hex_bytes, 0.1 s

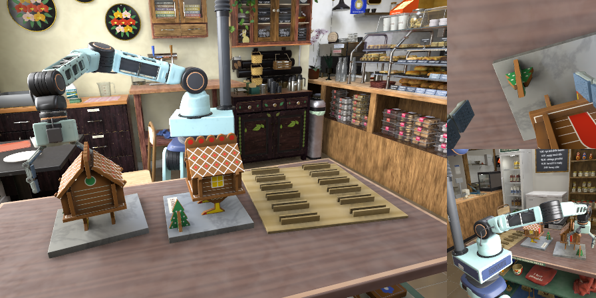R -445 336 737, 7 98 -16, 92 -1 38, 138. Base. Camera 427, -1 31 95, 100 4 0

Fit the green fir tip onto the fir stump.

7F98017DC80080080000A800800800
